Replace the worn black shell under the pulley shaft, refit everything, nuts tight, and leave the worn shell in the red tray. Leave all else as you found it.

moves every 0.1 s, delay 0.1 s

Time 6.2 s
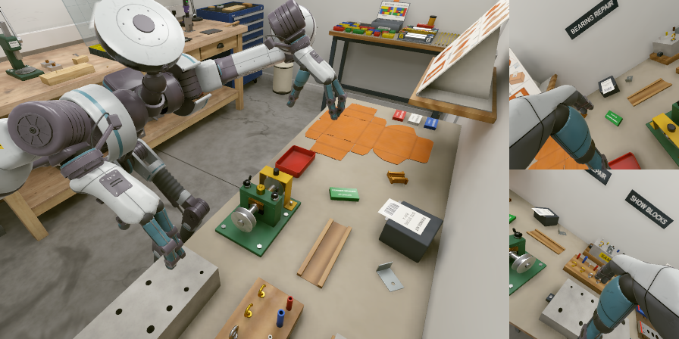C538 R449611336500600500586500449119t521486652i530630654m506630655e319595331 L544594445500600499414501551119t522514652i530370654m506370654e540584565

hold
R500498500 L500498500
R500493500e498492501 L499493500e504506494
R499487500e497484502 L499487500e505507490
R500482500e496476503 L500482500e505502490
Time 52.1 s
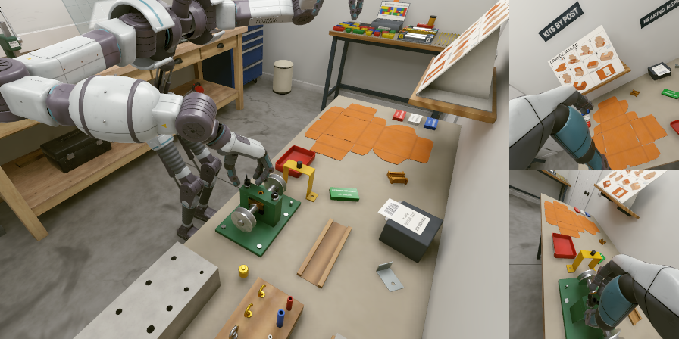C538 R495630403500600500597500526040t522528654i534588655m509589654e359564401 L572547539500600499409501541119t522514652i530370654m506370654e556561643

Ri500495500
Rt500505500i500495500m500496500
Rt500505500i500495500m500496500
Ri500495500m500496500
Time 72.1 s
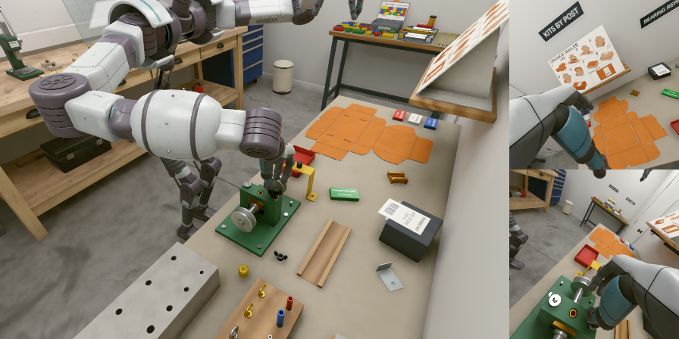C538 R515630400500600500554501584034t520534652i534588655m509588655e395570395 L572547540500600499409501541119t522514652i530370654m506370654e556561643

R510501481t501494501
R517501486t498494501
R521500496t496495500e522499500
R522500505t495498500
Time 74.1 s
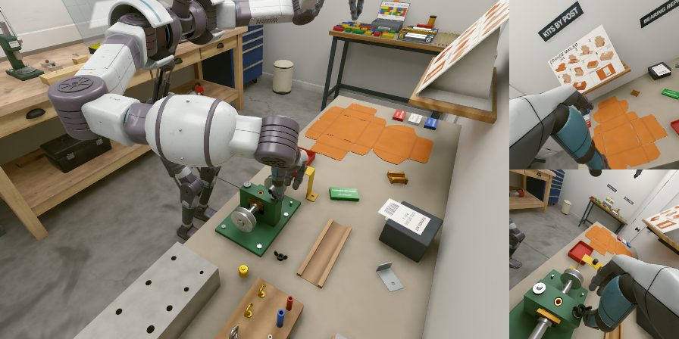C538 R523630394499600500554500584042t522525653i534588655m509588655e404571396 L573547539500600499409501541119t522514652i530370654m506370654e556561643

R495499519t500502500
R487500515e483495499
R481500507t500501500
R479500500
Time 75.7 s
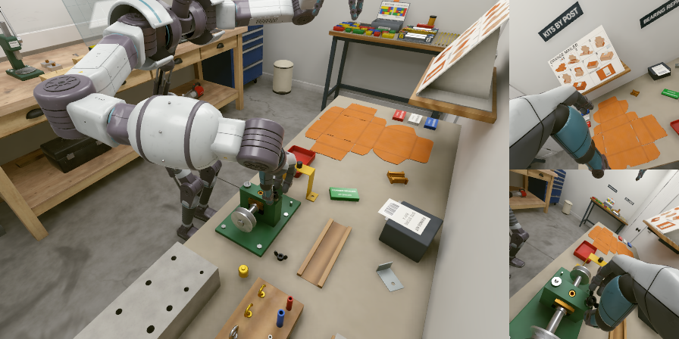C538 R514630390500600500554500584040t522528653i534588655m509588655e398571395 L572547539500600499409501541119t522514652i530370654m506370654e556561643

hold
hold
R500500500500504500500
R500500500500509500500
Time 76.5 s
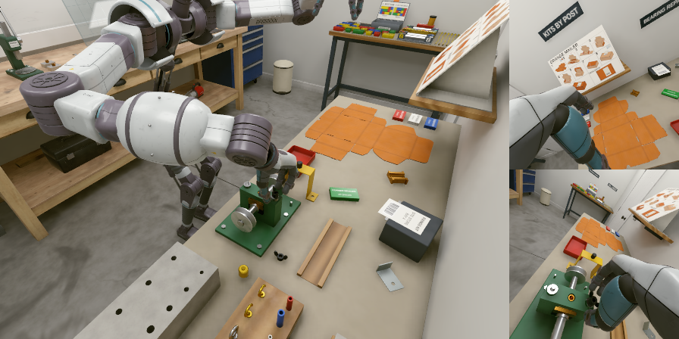C538 R514630390499600500573501568040t521528653i534588655m509588655e391569395 L572547539500600499409501541119t522514652i530370654m506370654e556561643

R499500500500524499500
R499501500500523499500
R500500500500520499500
R500500500500516499500
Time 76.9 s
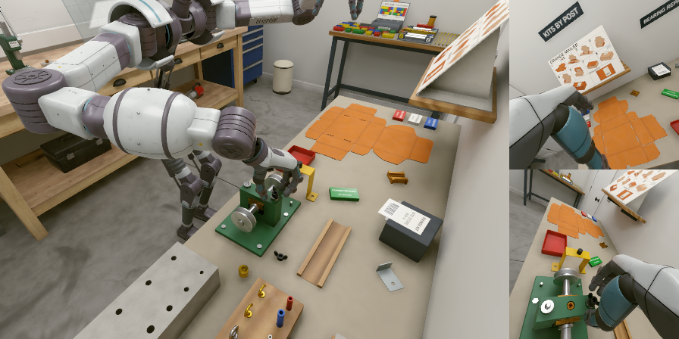C538 R514630390499600500592501539040t521528653i534588655m509588655e382568396 L572547539500600499409501541119t522514652i530370654m506370654e556561643

R500500501500511499500
R500501501499507500500t500502500i500497500m500498500
R500501500499504500500t500505500i500494500m500495500
Rt500505500
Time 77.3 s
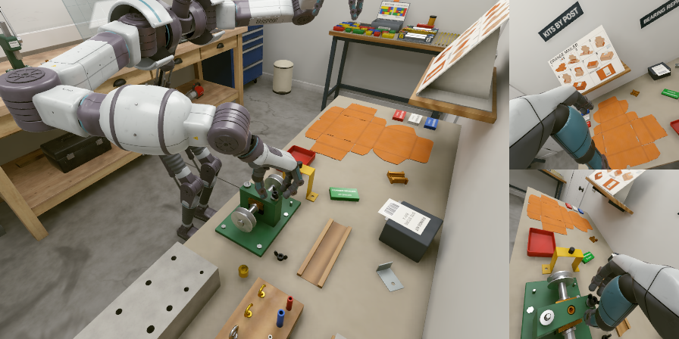C538 R514630390500600500597500525038t522528653i534587655m509587655e379568397 L572547539500600499409501541119t522514652i530370654m506370654e556561643

Rt500505500i500494500m500495500
Rt500505500i500494500m500495500
Rt500504500i500494500m500495500
Rt500504500i500494500m500495500
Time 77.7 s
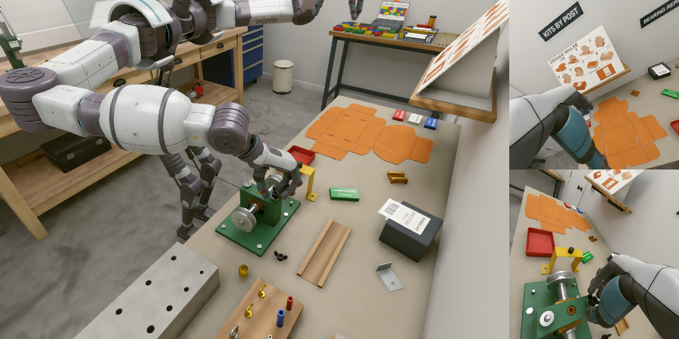C538 R514630390500600500597500524025t522535653i534579655m509581655e378567397 L572547539500600499409501541119t522514652i530370654m506370654e556561643

Rt500505500i500494500m500495500
Rt499505500i500494500m500495500
Rt499505500i500494500m500495500
Rt500505500i500494500m500495500
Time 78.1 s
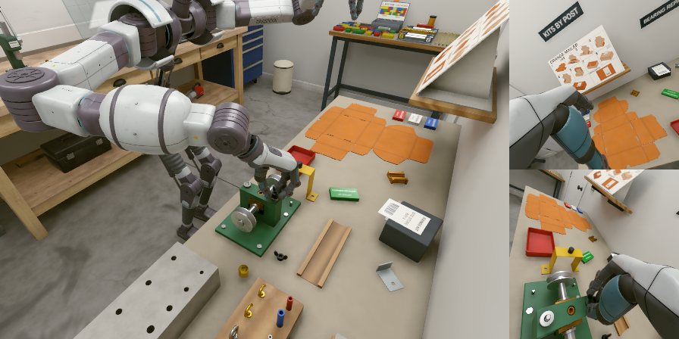C538 R514630390500600500597500524013t521540653i534572655m509575655e378567397 L572547539500600499409501541119t522514652i530370654m506370654e556561643

Rt500501500i500493500m500495500
Ri499499499m500498499
Rt501507498i499496498m500498498
Rt501513497i498496498m500497498
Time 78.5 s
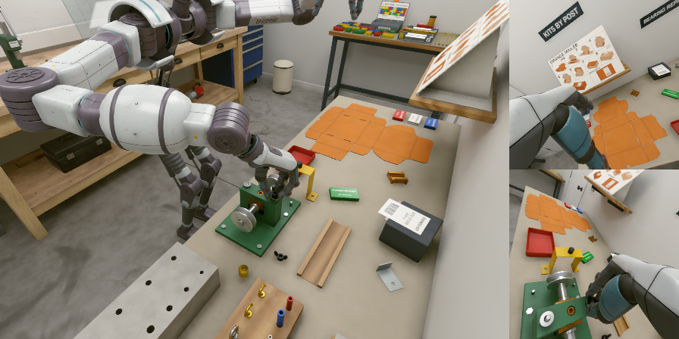C538 R514630390500600500597500524009t521540654i534568655m509571655e378567397 L572547539500600499409501541119t522514652i530370654m506370654e556561643

Rt502516495i498493497m500495497
hold
Ri498492497m499493497
hold
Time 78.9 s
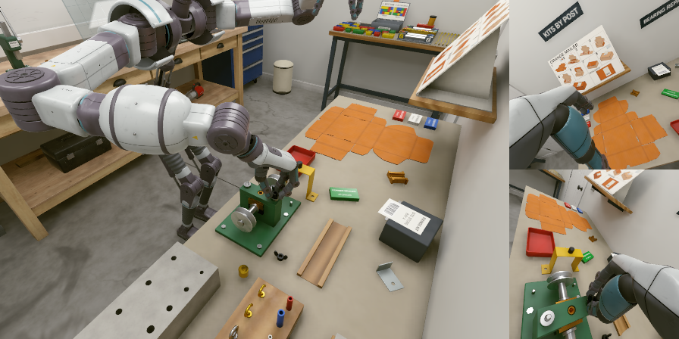C538 R514630390500600500597500524006t521543653i534568655m509572654e378567397 L572547539500600499409501541119t522514652i530370654m506370654e556561643

hold
R500500499500490500500
R500500499500481500500
R501500499501478500500e515501498
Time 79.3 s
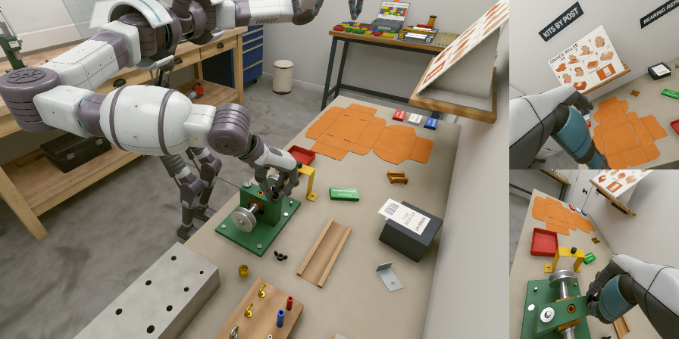C538 R514630390500600499596500529006t521543653i534568655m508571654e379568397 L572547539500600499409501541119t522514652i530370654m506370654e556561643

R501500500500477500500
R501499500500477500500
R500500500500477501500
R501500500500477501500
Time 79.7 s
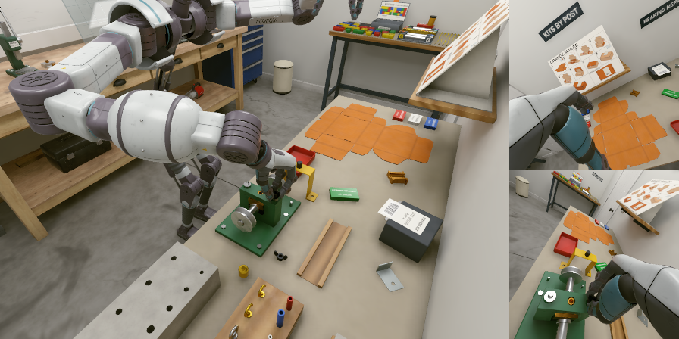C538 R514630390501600500579500562006t521543653i534568655m508571654e386569396 L572547539500600499409501541119t522514652i530370654m506370654e556561643

R501500500500477501500
R501500500500477501500e526501499
R501499500500479500500
R501497500500487500500
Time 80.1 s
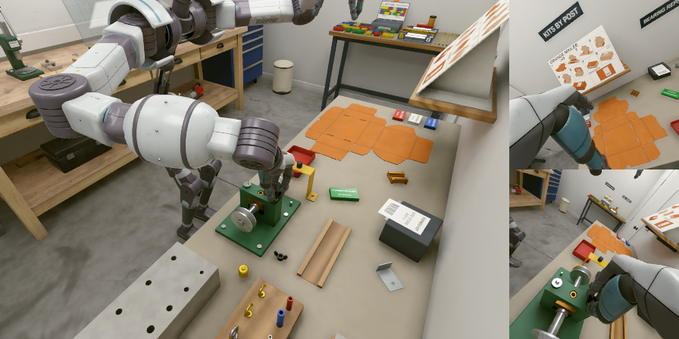C538 R514630390500600500554500584006t521543653i534568655m508571654e396570395 L572547539500600499409501541119t522514652i530370654m506370654e556561643

R501496501500495501500t500514496m500495498
R501494500
R500493500
R500491500
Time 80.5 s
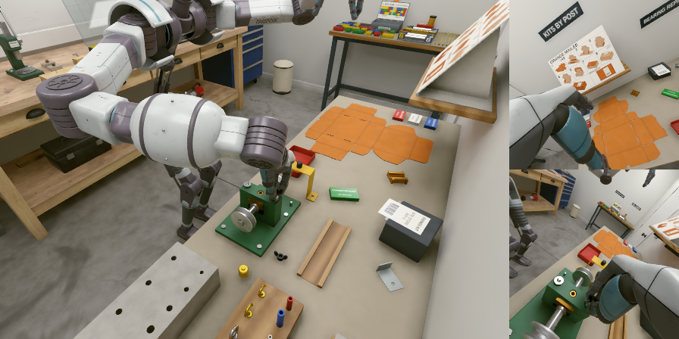C538 R514629390500600500547500588006t520543653i534568655m508572654e399570395 L572547539500600499409501541119t522514652i530370654m506370654e556561643

R500489500
R500489500
R500490500
R500494500
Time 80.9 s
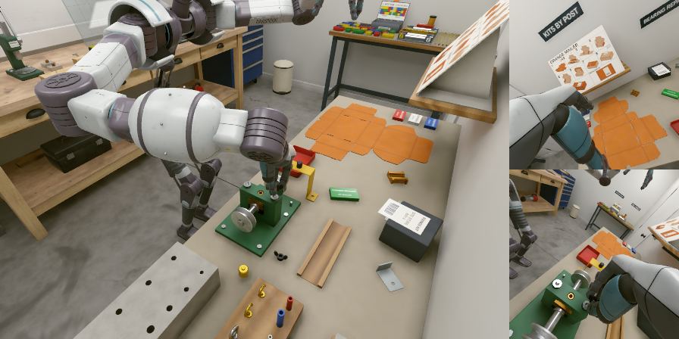C538 R514624390500600500547500588006t520543653i534568655m509572654e399569395 L572547539500600499409501541119t522514652i530370654m506370654e556561643

hold
hold
R504500496
R509501492500501500500
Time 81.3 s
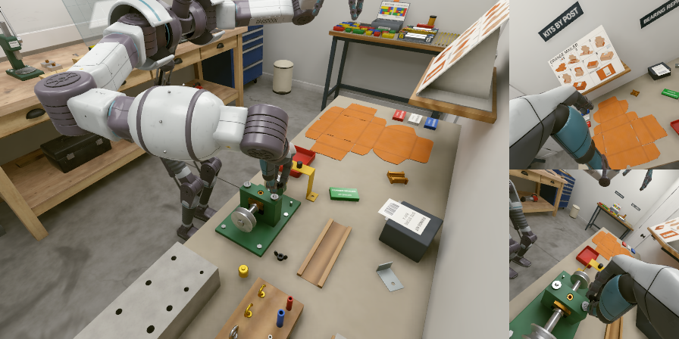C538 R514623390500600500547500588006t520543653i534568655m509572654e399569395 L572547539500600499409501541119t522514652i530370654m506370654e556561643

R515502487500503500500
R519504484500504500500e520499501
R517507486500503500500
R513510489500502500500
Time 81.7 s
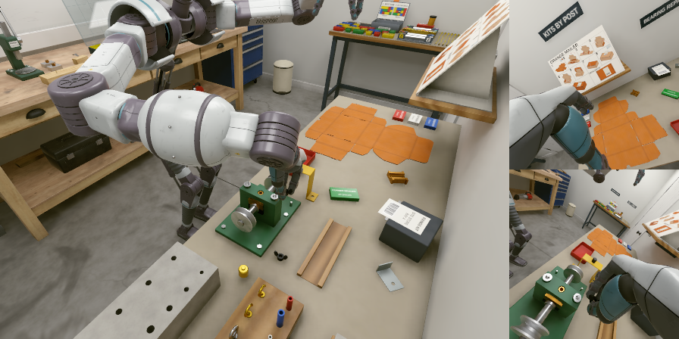C538 R521624384500600500551500586006t520543653i534568655m509572654e406569396 L572547539500600499409501541119t522514652i530370654m506370654e556561643

R508517492t502513496m500493497
R506524494499501499500
R506534494499502499500
R508540493e511513502
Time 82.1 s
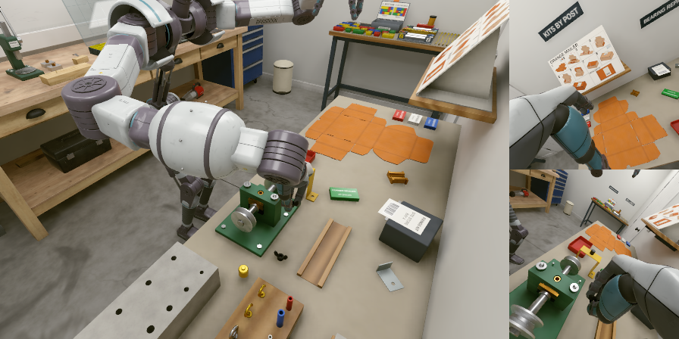C538 R524633381500600500552500585006t520543653i534568655m509572654e411572396 L572547539500600499409501541119t522514652i530370654m506370654e556561643

R508543493500501500500e514512503
R507540494500501500500
R506533496
R503526497499501500500
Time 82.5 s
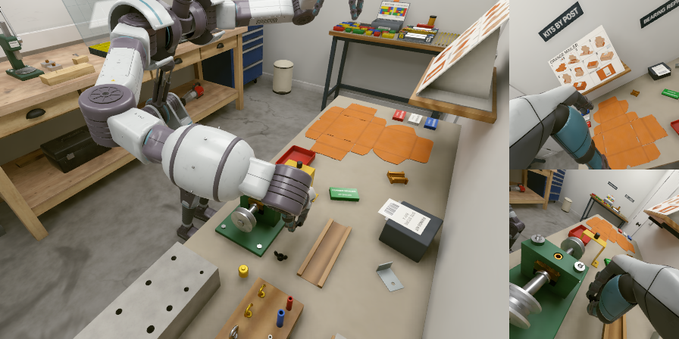C538 R528650378500600501554499584006t520543653i534568655m509572654e417578398 L573547539500600499409501541119t522514652i530370654m506370654e556561643

R501518498
R500512499
R500506500
hold
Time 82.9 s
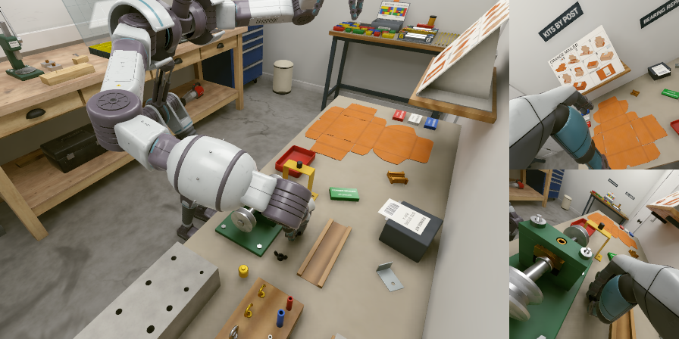C538 R528657378500600500554500584006t520543653i534568655m509572654e419582399 L572547539500600499409501541119t522514652i530370654m506370654e556561643

hold
R500502500
R500505500
R500506500
R500505500t502510498i499495499m500494498
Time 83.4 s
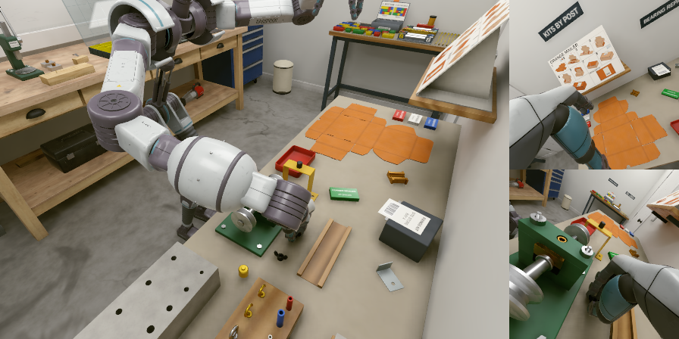C538 R528658378500600500554500584006t520543653i534568655m509572654e419582399 L572547539500600499409501541119t522514652i530370654m506370654e556561643

Rt501503499i500498499m500498499
Rt500499500i500501500m500501500
hold
Rt500499500i500502500m500501500
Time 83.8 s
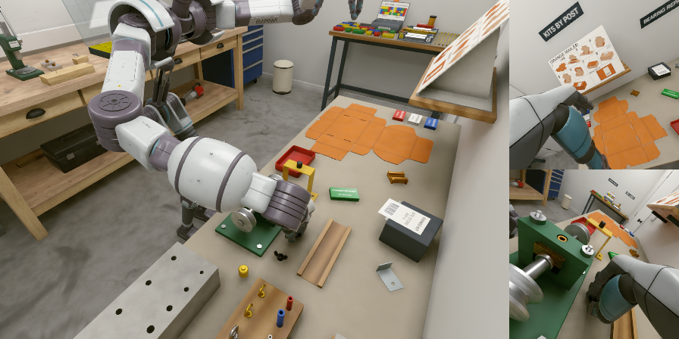C538 R528659378500600500555500584007t520542653i534568655m509573655e420583399 L572547540500600499409501541119t522514652i530370654m506370654e556561643

Rt500499500i500502500m500501500
Rt500496500i500504500m500503500
Rt501492500i500510500m500507499
Rt501487500i501516500m500511499
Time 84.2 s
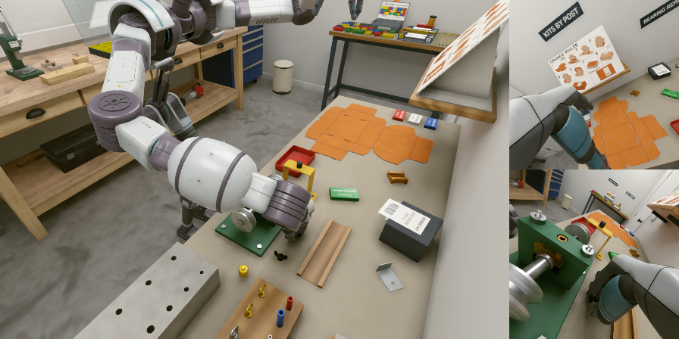C538 R528659378500600500555500584009t520542653i534570654m509574655e419583399 L572547540500600499409501541119t522514652i530370654m506370654e556561643

Rt501486501i500517500m500510500
Rt501487501i499515500m500503500
Rt501491501
Rt501499501i500500501
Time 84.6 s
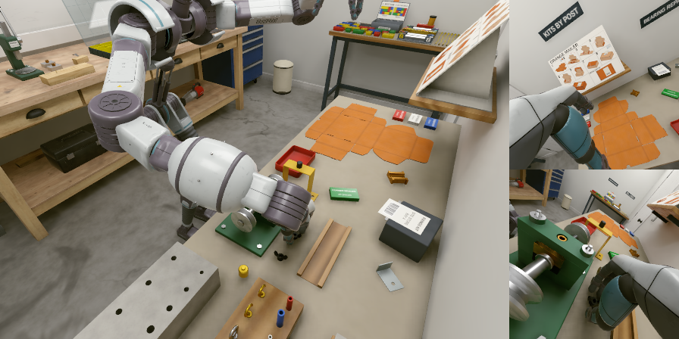C538 R529659378500600500554500584033t521532652i534586654m509585654e420583399 L572547540500600499409501541119t522514652i530370654m506370654e556561643

Rt500503501i501499501
Ri501498501
Ri500495500m500499501
Ri500494500
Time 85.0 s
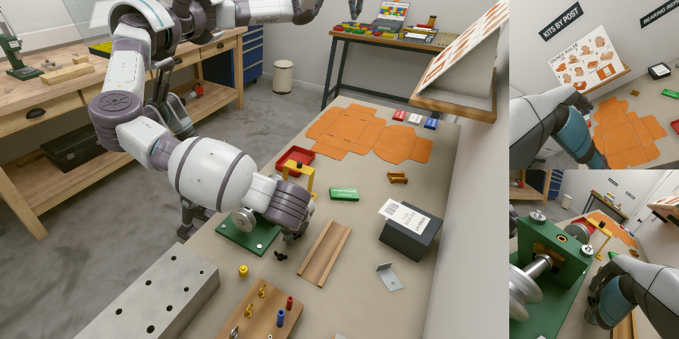C538 R528659378500600500555500584034t521531653i534588655m509583654e420583399 L572547540500600499409501541119t522514652i530370654m506370654e556561643

R500505500t500504499i500498499m500499500
Rt501510498i500497499m500497499
Rt501513497i499496499m500495498
hold
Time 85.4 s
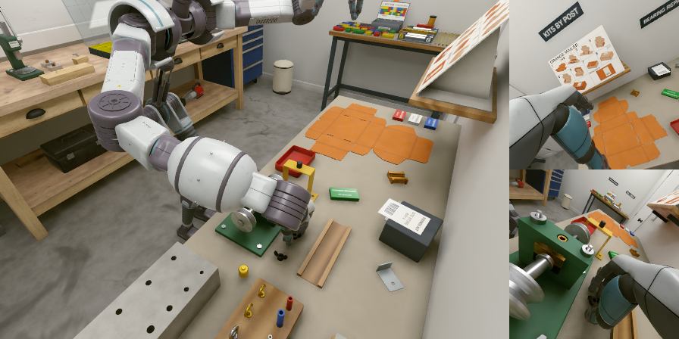C538 R528659377500600499555501584030t521533653i534584654m509582654e419583399 L572547539500600499409501541119t522514652i530370654m506370654e556561642

hold
Rt499491502i500501501m500504501
hold
Ri501502501
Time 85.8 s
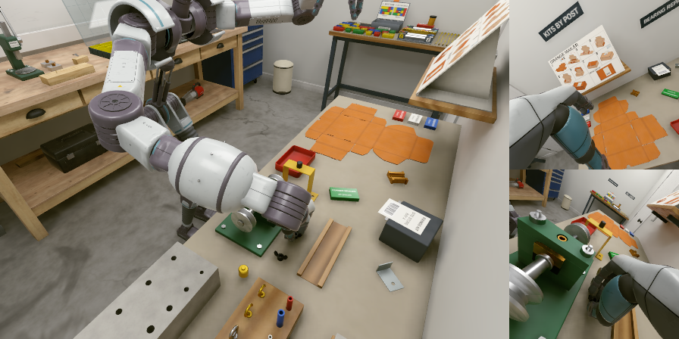C538 R528659378500600500554500584016t522543651i533581654m509578653e420583399 L572547540500600499409501541119t522514652i530370654m506370654e556561643

R500503499i501502501
R500495499t500495501
R500487500
R500481500t500498500
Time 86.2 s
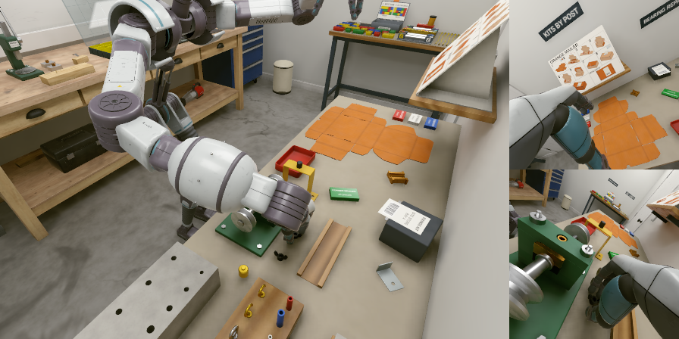C538 R528658378500600500554500584027t521534653i534582655m509582654e419583399 L572547539500600499409501541119t522514652i530370654m506370654e556561643

R499482500t500501500e497490498
R499489500i500499500
R500496501
hold
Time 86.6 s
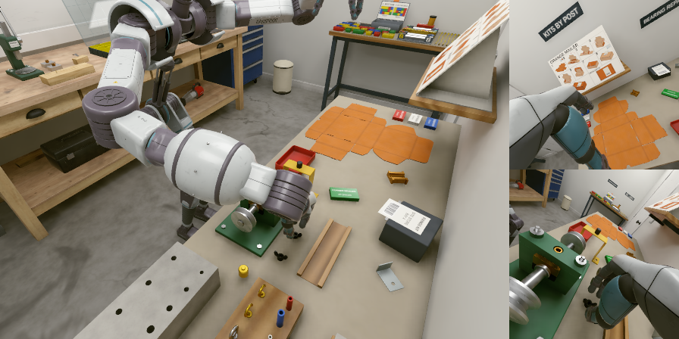C538 R528652378500600500554500584029t521533653i534583655m509582654e418579398 L572547539500600499409501541119t522514652i530370654m506370654e556561642

hold
hold
hold
Rt500498500i499503500
